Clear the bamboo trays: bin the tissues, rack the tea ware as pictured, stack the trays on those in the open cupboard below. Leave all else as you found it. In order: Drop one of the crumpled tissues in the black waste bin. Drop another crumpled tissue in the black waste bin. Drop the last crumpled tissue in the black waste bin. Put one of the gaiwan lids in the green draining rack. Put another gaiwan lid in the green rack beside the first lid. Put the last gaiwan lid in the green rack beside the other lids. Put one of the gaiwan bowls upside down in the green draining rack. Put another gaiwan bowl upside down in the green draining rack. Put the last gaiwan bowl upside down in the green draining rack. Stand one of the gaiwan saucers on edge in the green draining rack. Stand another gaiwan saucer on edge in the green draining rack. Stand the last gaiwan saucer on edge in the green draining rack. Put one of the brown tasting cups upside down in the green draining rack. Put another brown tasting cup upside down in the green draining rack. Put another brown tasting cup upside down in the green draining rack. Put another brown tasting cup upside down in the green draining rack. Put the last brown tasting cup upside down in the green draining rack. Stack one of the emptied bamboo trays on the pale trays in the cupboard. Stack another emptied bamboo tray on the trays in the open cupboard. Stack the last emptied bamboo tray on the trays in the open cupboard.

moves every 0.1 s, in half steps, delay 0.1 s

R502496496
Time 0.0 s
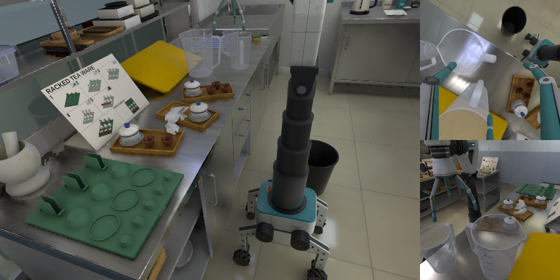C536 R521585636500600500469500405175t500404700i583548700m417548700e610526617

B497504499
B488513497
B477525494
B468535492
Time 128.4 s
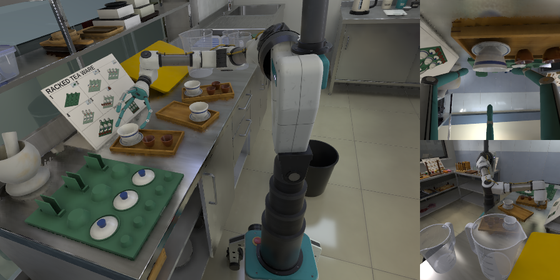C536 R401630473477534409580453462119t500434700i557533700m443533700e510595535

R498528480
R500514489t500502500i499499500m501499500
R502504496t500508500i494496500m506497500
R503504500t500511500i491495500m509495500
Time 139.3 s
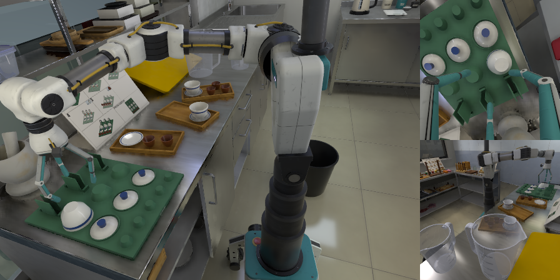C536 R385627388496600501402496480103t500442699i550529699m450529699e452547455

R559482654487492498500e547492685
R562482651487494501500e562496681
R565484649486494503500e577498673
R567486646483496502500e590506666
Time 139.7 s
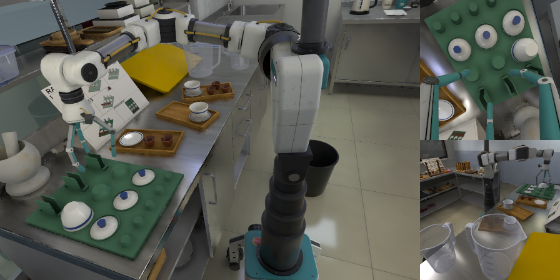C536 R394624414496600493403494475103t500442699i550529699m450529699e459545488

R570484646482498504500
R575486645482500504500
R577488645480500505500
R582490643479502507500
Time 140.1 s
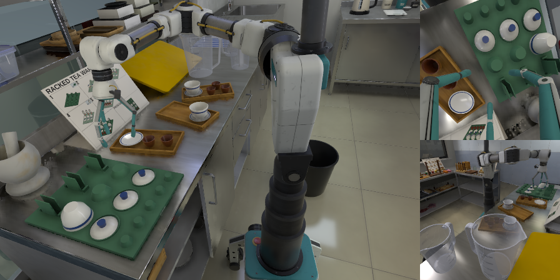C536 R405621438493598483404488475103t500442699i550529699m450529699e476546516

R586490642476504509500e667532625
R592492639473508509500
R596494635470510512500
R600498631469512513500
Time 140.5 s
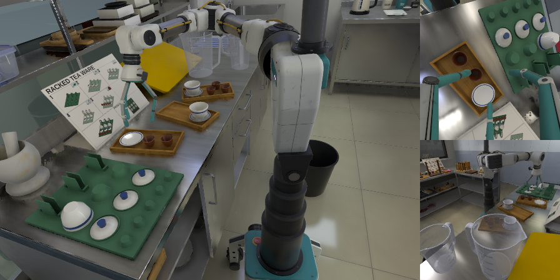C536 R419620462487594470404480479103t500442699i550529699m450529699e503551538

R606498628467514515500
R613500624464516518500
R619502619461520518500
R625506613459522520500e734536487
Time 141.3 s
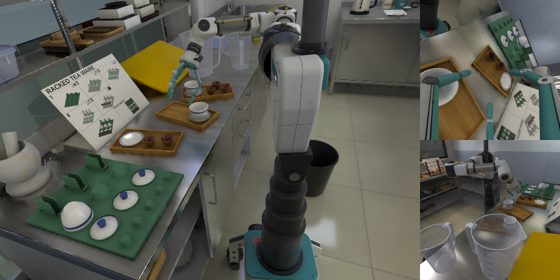C536 R455620501458567439411457514103t500442699i550529699m450529699e577564544

R616516558457530522500e642564411
R590514539466522516500e598552429
R560508525477516511500
R534504512486508505500
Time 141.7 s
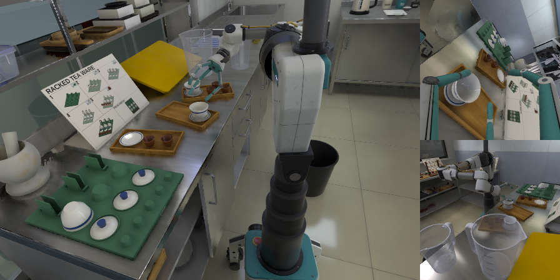C536 R474621512439544434422453542103t500442699i550529699m450529699e604574529

hold
hold
hold
hold
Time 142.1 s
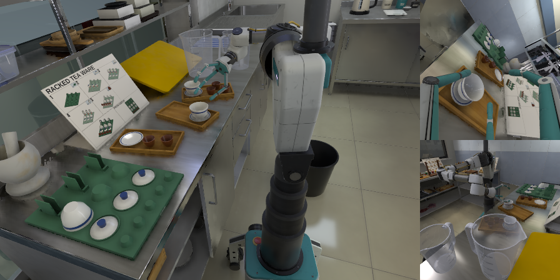C536 R478621514435538434425454547103t500442699i550529699m450529699e608576526

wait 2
R499498499
R497498497
hold
R497498497
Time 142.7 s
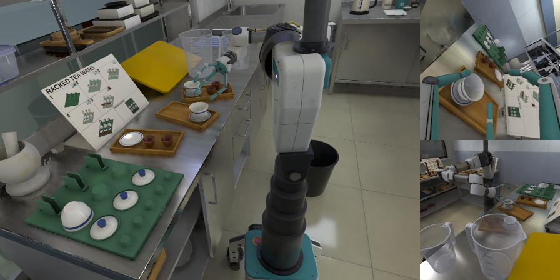C536 R477621514435538434425454547103t500442699i550529699m450529699e608576526

hold
hold
R493520490t500496500i504502500m496503500
R486542480503500500500t500492500i507504500m493504500
R479560473
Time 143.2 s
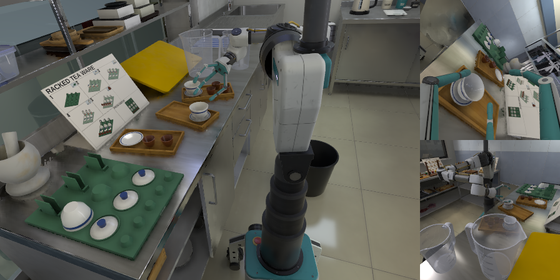C536 R477623513435538434425454547108t500439699i552530699m448530699e607576526

R477564473m496502500
R479556475
R483546480
R489528486
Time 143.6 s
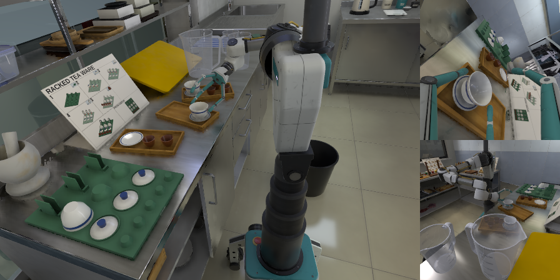C536 R473633509436538434425454547119t500434699i557533699m443533699e604577529

R495514491t500503500i497499500m503498500
R499506496t500509500i492496500m508496500
R501504499t500513500i489494500m511494500
R503506500t500513500i489494500m511494500
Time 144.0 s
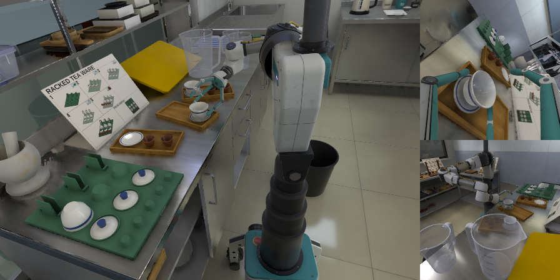C536 R472636508435539434425454547108t500440699i552530699m448530699e602578530

R503506500t500512500i489494500m510494500
Rt500503500i496497500m504497500
R501500499t500507499i491494499m509494499
Rt500511499i488493499m514490499
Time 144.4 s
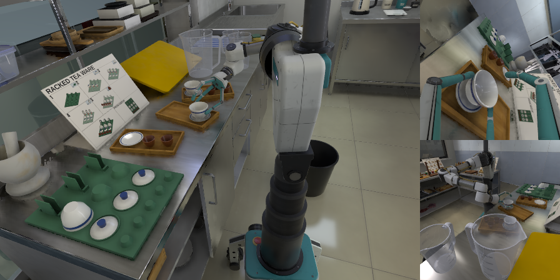C536 R472637508435539434425454547086t500451699i541524699m457526699e602578530

Ri488493499
Rt500514499i490494499m516488498
Ri495497499m513486498
Rt500510499i501501500m508487498
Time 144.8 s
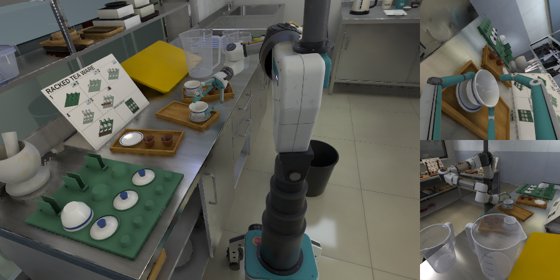C536 R472637508435539434425454547071t500453699i527516698m461528699e602578530

Rt500507500i506503501m505488499
Rt500506500i507504501m503489499
R503496497t500505500i506504501m504491500
Rt500505500i504503501m504493500
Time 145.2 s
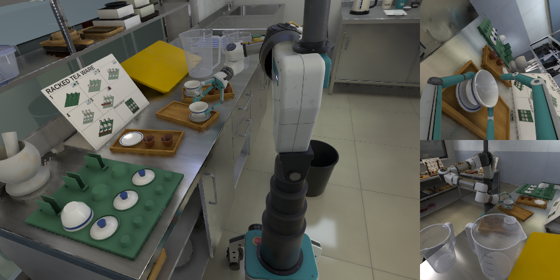C536 R472637508435539434425454547077t500452700i533519699m458526699e602578530

Rt500509499i498499500m511490499
R500496497t500513498i491495498m517487497
Ri490494498m518487497
Rt500512499i494497499m515486498
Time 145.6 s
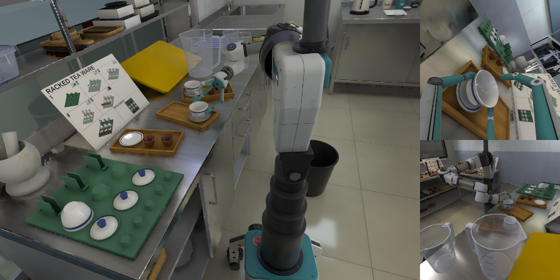C536 R473637508435539434425454547073t500454699i529517698m459527699e603578530

R500484497t500508500i504502501m508487499
R500462497t500506500i508504501m505488499e506504494
R492434491501496501500t500510499i503501500m509486498e503494500
R476412481506490500500i498499500m511486499e483488514
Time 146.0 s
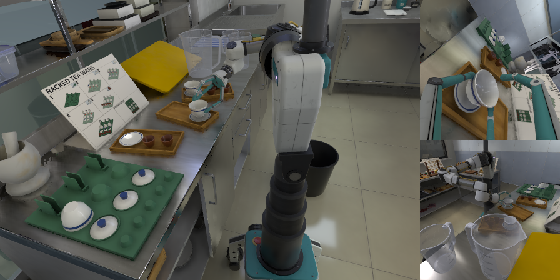C536 R473634508435539434425454547076t500453700i531518698m458526699e603578530

R446412458514474500500
R408432430526458498500t500511499m512487498
R380456407534444498500
R367472392540440495500
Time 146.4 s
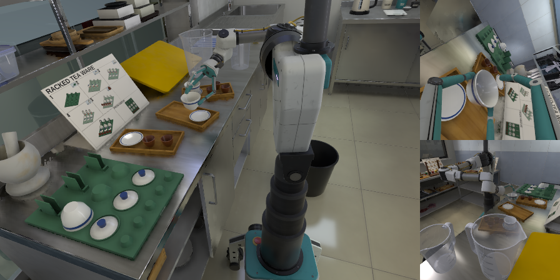C536 R464622501447545429418450530073t500453699i528516698m458526700e595574535

R364478384543442495500
R367482378545446495500
R373484373548450495500
R378486367551454495500e257428486
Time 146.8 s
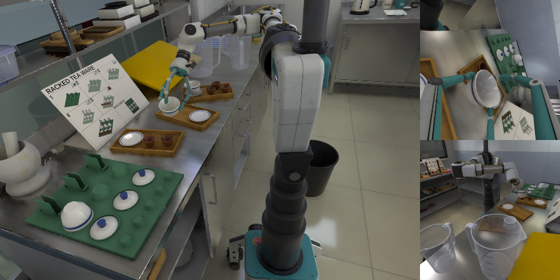C536 R443620482473564428414451488073t500453699i528516698m458526700e557563549

R383488363554460496500e262422457
R387492359554464496500e268418428
R391496355557470496500e276418399
R396500351558474497500e286420369
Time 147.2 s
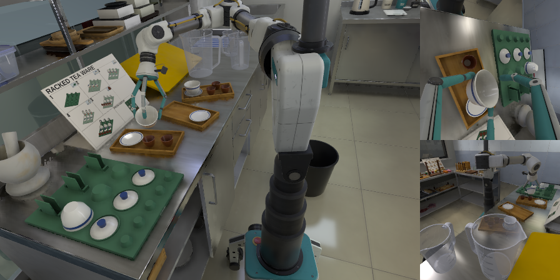C536 R424620461492584447419463455073t500453699i528516698m459526700e516550543

R402502348561478500500
R409506344562484501500
R414510344564490503500e334444288
R421514343565494504500e355452262
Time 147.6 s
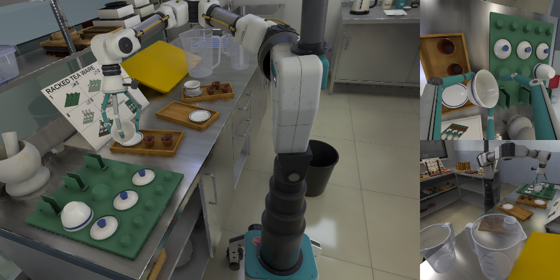C536 R407622439498598478425484435073t500453699i528516698m459526700e481537518

R428518347564498506500
R437520356561502508500
R450520379552504508500m511485498
R465514409538504508500
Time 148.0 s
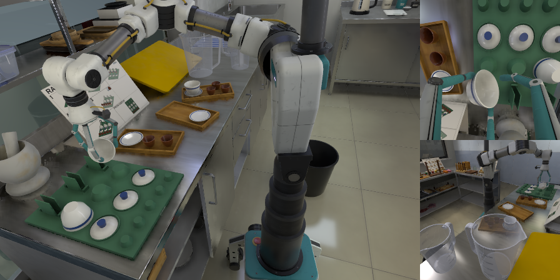C536 R395626416497599514426507433072t500453699i528516698m459526700e459532478

R481508443525502506500
R492502472
hold
hold
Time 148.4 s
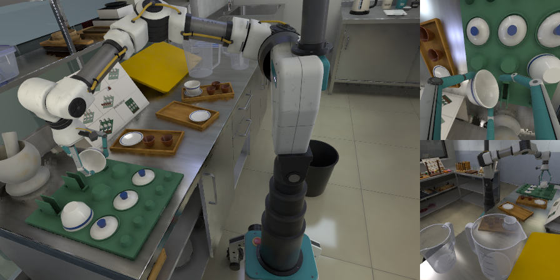C536 R391627408494596528425515436072t500453699i528516698m459526700e454535455

hold
hold
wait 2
R503498497
hold
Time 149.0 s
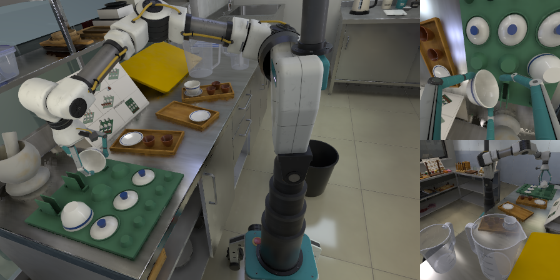C536 R391627408494596528425514435072t500453699i528516698m459526700e454535455

hold
R507512496e497504491
R509528495
R511542492
R510546490501500499500
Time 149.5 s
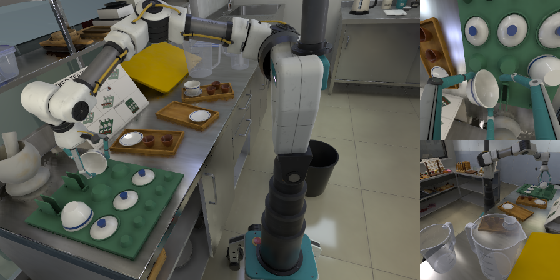C536 R392630407494596528425514435072t500453699i528516698m459526700e454535454

R509542492
R509532492
R507516485494500500500
R509504478489500500500
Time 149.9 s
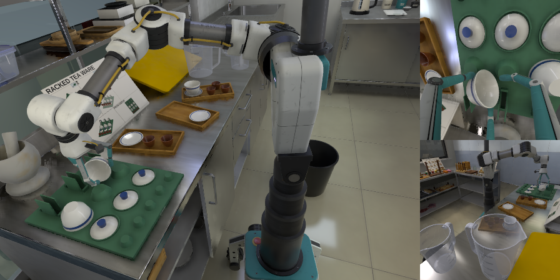C536 R393637406495596529425515436072t500453699i528516698m459526700e453539453

R506494472484500498500
R508492470482500495500
R508494470476500495500e499506525
R508500470469500494500e496510534
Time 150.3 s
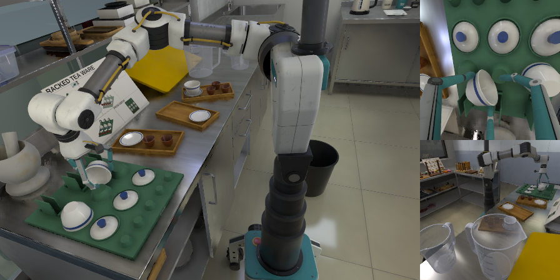C536 R394637402496598520425510435073t500453699i528516698m458525700e453540455

R509506472466500494500
R508510473466500494500
R508514473472500494500
R506518475480500497500
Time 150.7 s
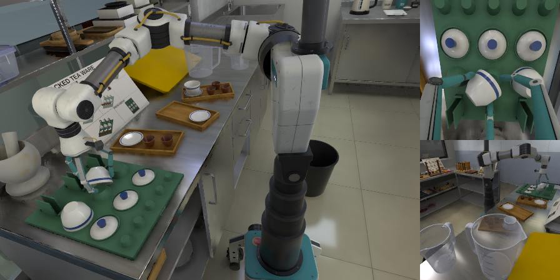C536 R395639396500600502425501433073t500453699i528516698m458525700e453542462

R505522476
R506526478496500498500
R505528482
R505528487
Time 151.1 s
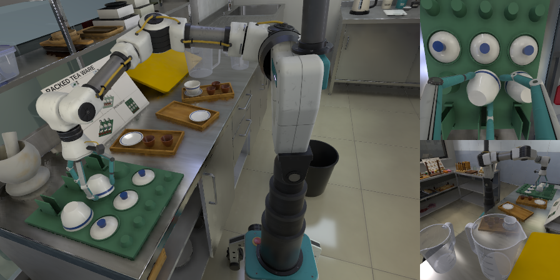C536 R396643392501600495425498433072t500454699i528516698m458525700e453545464

R504520493
Rt500508499m508490499
Rt500503500m503497500
Rt500499500m499500500
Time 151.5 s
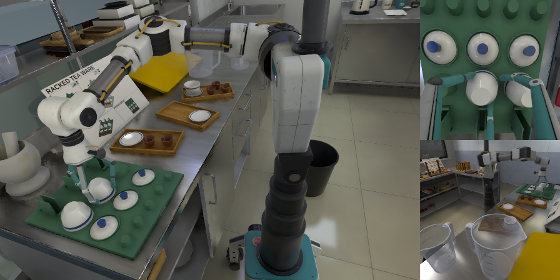C536 R396645391501600496425498434073t500454699i528516698m458525699e452547462

Rt500499500i501501500m499500500
Rt500498500i502501500m499500500
Rt500498500i503502500m499500500
Rt500495500i507504500m496502500
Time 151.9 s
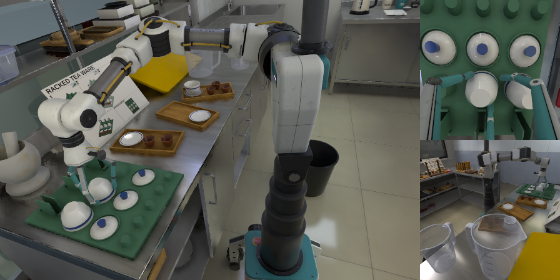C536 R396646391501600495425498433077t500451699i529517698m456527699e452548462

Rt500489500i516509501m490504500
Rt500492500i517510501m490504500
Rt500498500m496501500
Rm502499500
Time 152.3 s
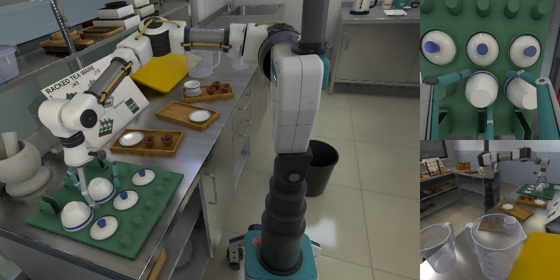C536 R396646391501600495425498434103t500441699i546527699m446531699e452548462

Ri502501500m504498500
Rm504498500
hold
hold
R500476497
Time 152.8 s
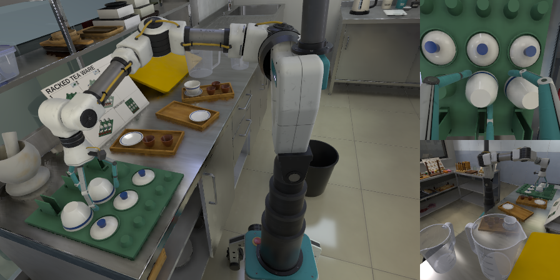C536 R396646391501600495425498434100t500443699i549528699m451529699e452548463

R500452497
R501422501499502501500e507458507
R508406511497502500500t500498500i502501500m498501500
R519412546492506497500
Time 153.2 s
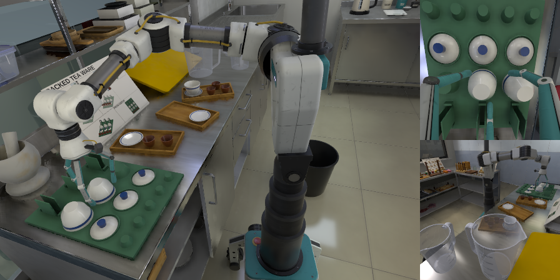C536 R396638391501600495425497434100t500443699i549528699m451528699e453545463

R534428584486512494500
R547452621479518492500e546476655
R553468643476520492500
R559478648476522492500
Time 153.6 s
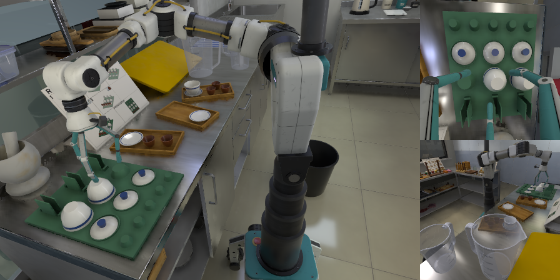C536 R401627404503599486420494440104t500442699i550529699m449529699e457538479

R562482651475524494500e592510672
R562484648476524495500
R563484650475526497500
R565488649476526498500e634532646
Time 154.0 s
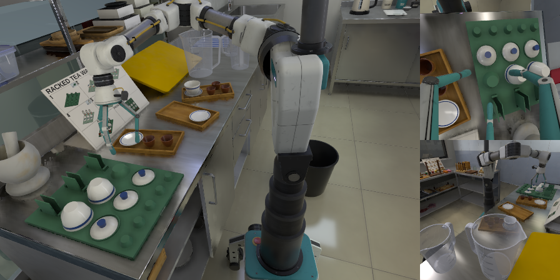C536 R411624429502596471413488453104t500442699i550529699m449529699e472538509

R563488650476528501500e648534635
R565490649477528502500
R565490649476530504500
R566492647477532505500
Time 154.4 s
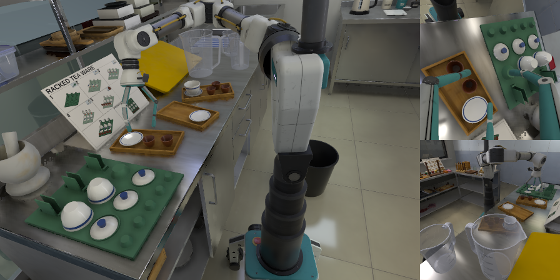C536 R421622454495591458407481470104t500442699i550529699m449529699e496543533

R567492649477532508500
R569494647479534509500
R569494647479536512500
R567496646479538512500
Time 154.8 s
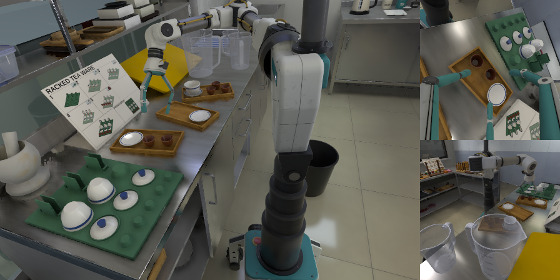C536 R431620478482584448404474491104t500442699i550529699m449529699e526553547

R567498646480538514500
R569498644480538514500e664558489
R570500646480540517500e656564478
R570500643481542518500
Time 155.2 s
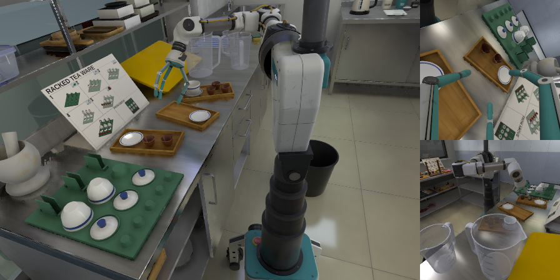C536 R441620503463575444407466516104t500442699i550529699m449529699e556562549

R570502643481544521500
R570506640483546522500
R570506640483548522500e616552447
R570506640484550524500e603558443
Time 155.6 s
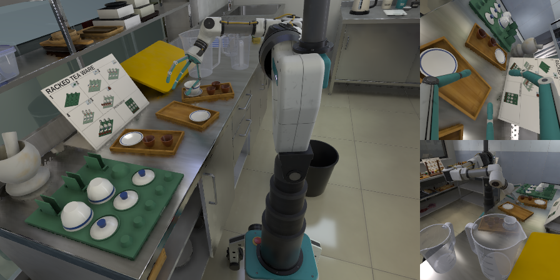C536 R451620528441563449419459543104t500442699i550529699m449529699e580572543

R570506640485550525500e590560441
R569508639487552527500e581558440
R568510634487552527500e568558441
R562510623488550525500e554554446
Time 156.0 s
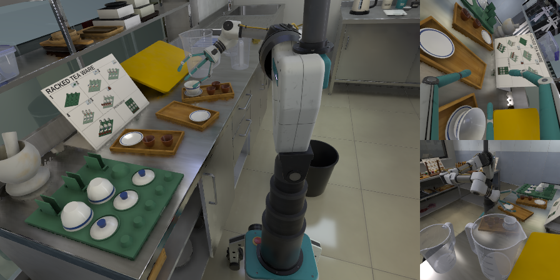C536 R461620553420549464442454567104t500442699i550529699m449529699e597581533

R553510604488544522500e536554454
R539508579491534517500e523540467
R526504553494524511500
R514500529498514507500
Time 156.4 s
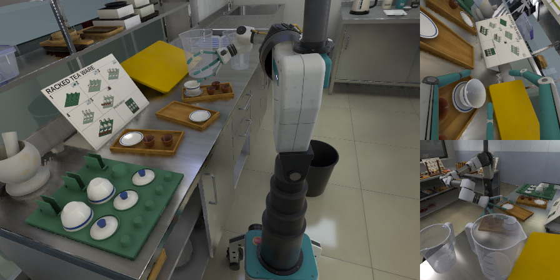C536 R468621571408536482466453582104t500442699i550529699m449529699e605590524

hold
hold
hold
hold
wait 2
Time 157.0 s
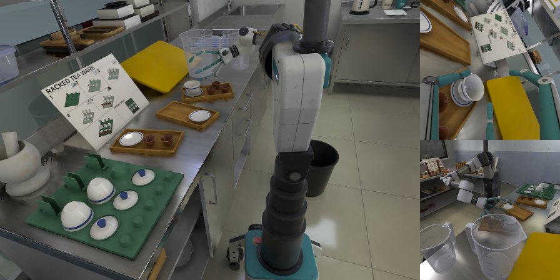C536 R469621574407534486470453583104t500442699i550529699m449529699e606591523

R499496496
hold
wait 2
R487518498t500498500i502501500m498501500
R475540497t500492500i507504500m493504500
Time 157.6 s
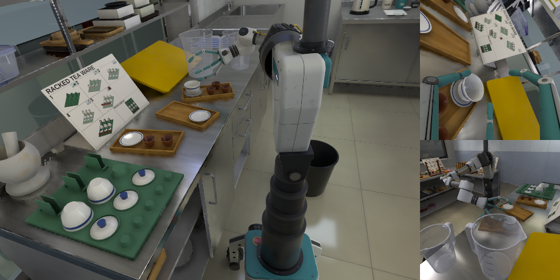C536 R469621574407534486470453583104t500441699i550529699m449529699e606591523

R465558495
R462562495
R466556494i502501500
R473546495
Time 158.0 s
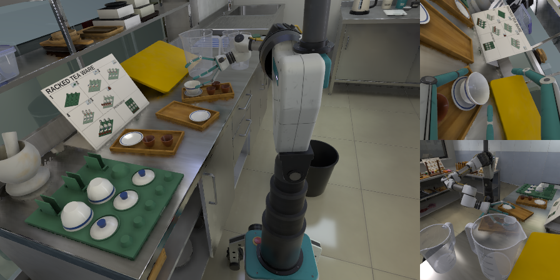C536 R464631574407534486470453583119t500434699i557533699m443533699e603593525

R485530495
Rt500504500i497498500m503498500
R499504496t500509500i492495500m508495500
R502502496t500513500i489494500m511494500
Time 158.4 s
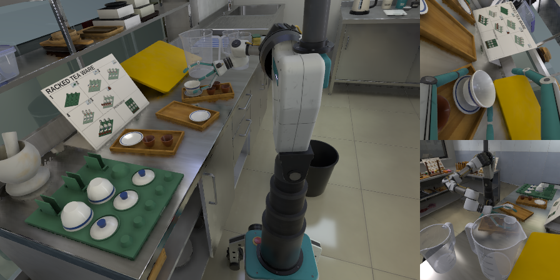C536 R461636574407534486470453583116t500436699i556532699m444532699e600595526

R503504497t500513500i489494500m511494500
R503506497t500512500i489494500m511494500
R503504497t500503500i496497500m504497500
Rt500506500i492495500m509494500
